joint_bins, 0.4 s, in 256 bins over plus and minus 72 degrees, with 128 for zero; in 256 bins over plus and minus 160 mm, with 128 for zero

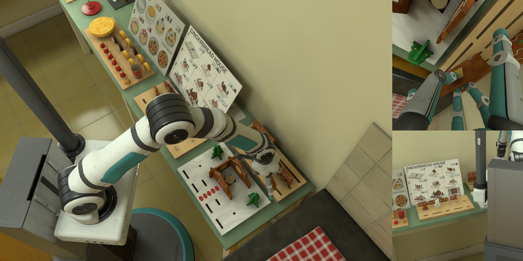R joints -23 47 97 0 23 -1, 620 239 141, 20 9 -98, 89 40 22, 4, tips 0 -10 146, 99 -32 141, 6 8 146, -6 8 147, -98 -32 141. Torso joints 865. Base. Camera 463 -302 1370, -9 50 -86, 99 9 -6

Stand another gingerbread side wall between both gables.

124 116 139 109 136 194 0 128 128 128 124 130 131 128 128 128 128 128 128 129 129 129 128 128 128 128
